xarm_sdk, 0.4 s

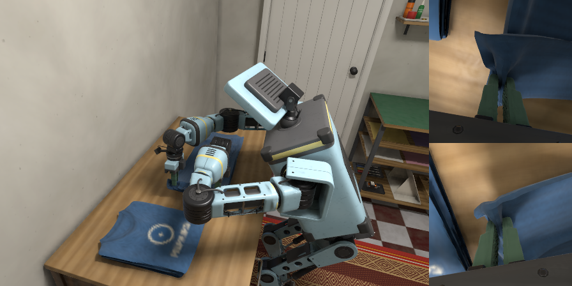R 571 110 86, -1 10 -99, 1 -99 -10, 8. L 378 109 87, 0 10 -99, 1 -99 -10, 8. Base. Camera 189 1021 899, 19 -83 -53, -97 -24 3
right.set_servo_cartesian([570.7, 109.6, 85.8, -174.3, 0.7, 0.7])
right.set_gripper_position(60)
left.set_servo_cartesian([378.1, 108.8, 86.6, -174.2, -0.3, 0.8])
left.set_gripper_position(62)
base.move(0.0, 0.0, 0.0)

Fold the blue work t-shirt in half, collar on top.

right.set_servo_cartesian([571.4, 109.6, 144.0, -169.4, 0.6, 0.8])
right.set_gripper_position(46)
left.set_servo_cartesian([377.7, 107.2, 144.6, -169.0, 0.1, 0.7])
left.set_gripper_position(49)
base.move(0.0, -0.1, 0.0)
